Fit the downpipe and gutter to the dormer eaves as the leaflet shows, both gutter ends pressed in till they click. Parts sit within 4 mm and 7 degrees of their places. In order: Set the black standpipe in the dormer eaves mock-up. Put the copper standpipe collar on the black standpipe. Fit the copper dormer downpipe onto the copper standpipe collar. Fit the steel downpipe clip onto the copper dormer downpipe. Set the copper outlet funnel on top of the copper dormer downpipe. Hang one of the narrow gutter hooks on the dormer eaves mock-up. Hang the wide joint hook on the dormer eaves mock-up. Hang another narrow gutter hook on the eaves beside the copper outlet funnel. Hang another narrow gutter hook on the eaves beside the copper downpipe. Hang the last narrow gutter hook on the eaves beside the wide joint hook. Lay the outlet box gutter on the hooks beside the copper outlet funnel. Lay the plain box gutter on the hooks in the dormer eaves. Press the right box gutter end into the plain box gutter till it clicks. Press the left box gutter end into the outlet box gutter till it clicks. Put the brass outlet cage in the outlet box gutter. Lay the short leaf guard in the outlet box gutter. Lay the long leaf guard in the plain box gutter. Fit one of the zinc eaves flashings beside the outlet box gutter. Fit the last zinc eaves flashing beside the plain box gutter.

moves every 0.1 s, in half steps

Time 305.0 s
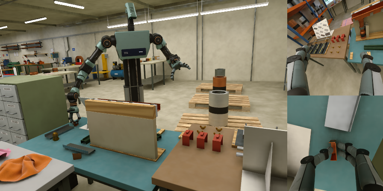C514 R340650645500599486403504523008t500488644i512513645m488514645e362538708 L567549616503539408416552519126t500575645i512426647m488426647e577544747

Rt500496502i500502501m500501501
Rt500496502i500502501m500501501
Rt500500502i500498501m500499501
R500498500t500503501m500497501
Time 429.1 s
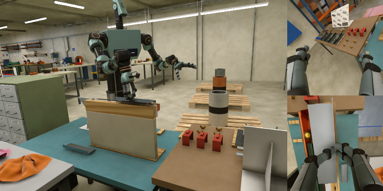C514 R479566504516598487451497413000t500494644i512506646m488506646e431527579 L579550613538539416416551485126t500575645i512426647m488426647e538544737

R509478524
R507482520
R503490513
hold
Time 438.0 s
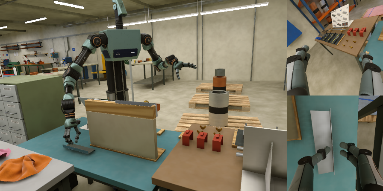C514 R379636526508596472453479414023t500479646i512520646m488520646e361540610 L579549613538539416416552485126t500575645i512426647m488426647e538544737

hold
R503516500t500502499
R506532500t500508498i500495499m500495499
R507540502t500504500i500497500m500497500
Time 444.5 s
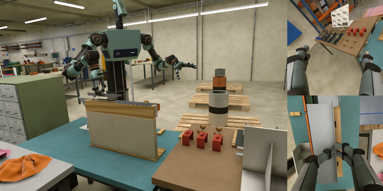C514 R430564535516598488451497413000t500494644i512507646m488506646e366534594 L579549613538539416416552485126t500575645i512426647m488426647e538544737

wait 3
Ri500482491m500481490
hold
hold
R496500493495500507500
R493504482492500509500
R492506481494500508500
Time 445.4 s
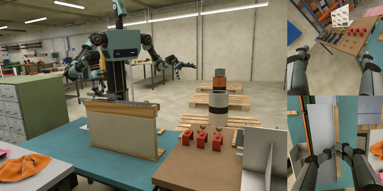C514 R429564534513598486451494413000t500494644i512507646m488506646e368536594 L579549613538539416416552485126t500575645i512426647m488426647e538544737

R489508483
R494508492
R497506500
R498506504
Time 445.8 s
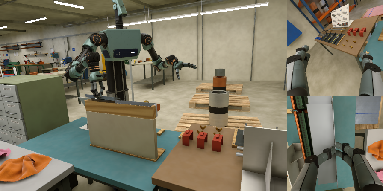C514 R428566531511598484451491413000t500494644i512507646m488506646e369536594 L579549613538539416416552485126t500575645i512426647m488426647e538544737

R500506503
R500508503
R500510503
R498510501
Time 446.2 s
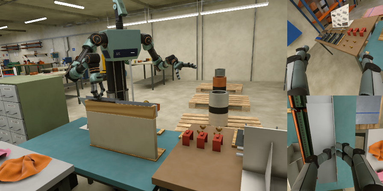C514 R428568531511598484451491413000t500494644i512507646m488506646e369537595 L579549613538539416416552485126t500575645i512426647m488426647e538544737

R498510501
hold
hold
hold
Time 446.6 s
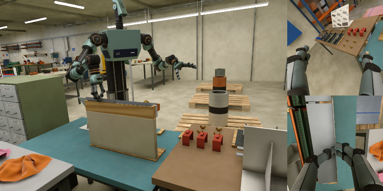C514 R428570531511598484451491413000t500494644i512507646m488506646e370538595 L579549613538539416416552485126t500575645i512426647m488426647e538544737

R498502504499500498500
R498506504
hold
hold
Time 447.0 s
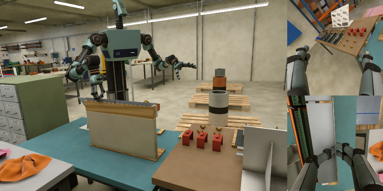C514 R428571531511598483451491413000t500494644i512507646m488506646e369538596 L579549613538539416416552485126t500575645i512426647m488426647e538544737

hold
R498502501t500516491i500486494m500485493
Rt500506497i500495498m500495498
Rt500499500i500501500m500501500
Rt500498500i500502500m500502500
Rt500497500i500503500m500503500
Rt500496500i500504500m500504500
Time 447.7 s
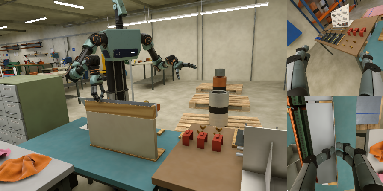C514 R428571531511598483451491413001t500492644i512509646m488509646e369538596 L579550613538539416416552485126t500575645i512426647m488426647e538544737

Rt500490501i500508500m500508500
Rt500489501
Rt500488501
Rt500489502
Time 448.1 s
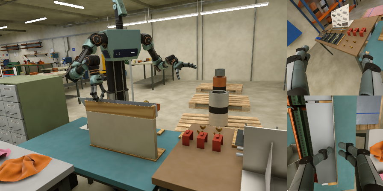C514 R428571531511598483451491413015t500484644i512516646m488516646e369538596 L579549613538539416416552485126t500575645i512426647m488426647e538544737

R500496503t500491502
R498478504
R497458505t500495502
R497454505t500502500
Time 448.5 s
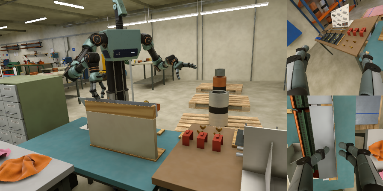C514 R427566531511598483451491413023t500476646i512517646m488517646e368536594 L579550613538539416416552485126t500575645i512426647m488426647e538544737

R497462505t500505500
R498478504t500506499
hold
Rt500502500
hold
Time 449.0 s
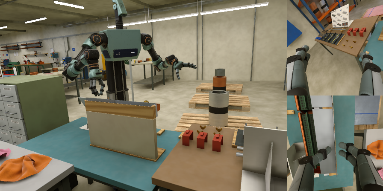C514 R427562532511598483451491413017t500482645i512517646m488517646e367534593 L579549613538539416416552485126t500575645i512426647m488426647e538544737

hold
R517488499489498491500
R539482493477494482500
R560484491464490478500
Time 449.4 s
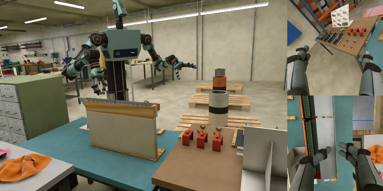C514 R433560530519594474453485413017t500482646i512517646m488517646e365533594 L579549613538539416416552485126t500575645i512426647m488426647e538544737

R576490488452488475500
R580492490444486468500
R580490495441486464500
R567480509442484462500
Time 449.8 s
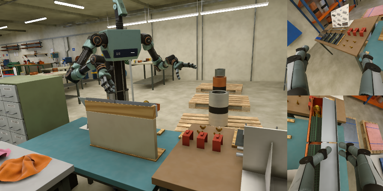C514 R450558528542571444455463419017t500482646i512517646m488517646e366541605 L579550613538539416416551485126t500575645i512426647m488426647e538544737

R556470523445484463500t500496500i500504500m500504500
R537466529456486469500t500487500i500513500m500513500
R526470528468488477500t500479500i500521500m500521500
R515478521480492486500t500474499i500526500m500526500
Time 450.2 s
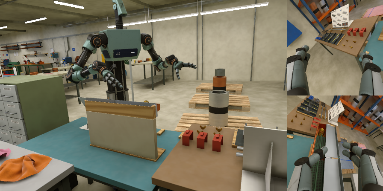C514 R458551533559544433454450427045t500468646i512531647m488530647e362544618 L579549613538539416416552485126t500575645i512426647m488426647e538544737

R510484515487494490500t500476500i500524500m500524500
R505492509
Rt500492500m500509500
R498498504499500498500
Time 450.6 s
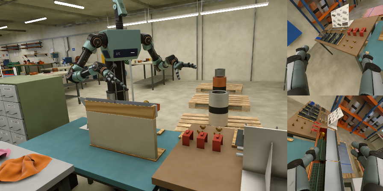C514 R459550534562539432453449428084t500449646i512550647m488550647e361544621 L579550613538539416416551485126t500575645i512426647m488426647e538544737

R497498503
hold
hold
hold
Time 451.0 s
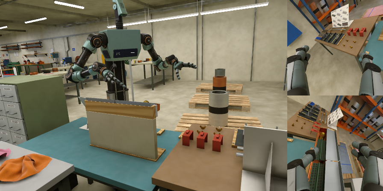C514 R459550534562539432453448428085t500448646i512550646m488551647e360544621 L579549613538539416416552485126t500575645i512426647m488426647e538544737

hold
hold
hold
hold
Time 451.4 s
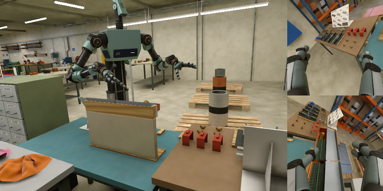C514 R459550534562539432453448428085t500448646i512550646m488551647e360544621 L579549613538539416416552485126t500575645i512426647m488426647e538544737

hold
hold
hold
hold
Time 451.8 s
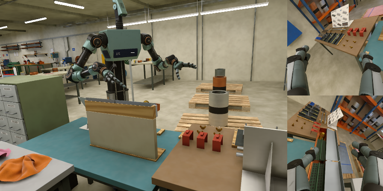C514 R459550534562539432453448428085t500448646i512550646m488551647e360544621 L579549613538539416416552485126t500575645i512426647m488426647e538544737

done
